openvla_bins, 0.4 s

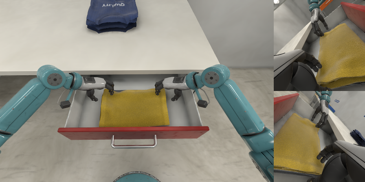R 130 20 588, -10 52 85, -90 -41 15, 57, tips 15 11 125, 21 83 126, 4 83 126. L -151 21 587, 10 51 85, -89 43 -16, 57, tips 15 -11 125, 22 -83 125, 4 -83 125. Base. Head 0 56. Camera 1219, 0 -56 -83

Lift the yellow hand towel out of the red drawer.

128 131 133 128 128 128 153 128 128 128 128 128 128 128 128 128 128 131 133 128 128 128 152 128 128 128 128 128 128 128 128 128 128 128 128 128 128
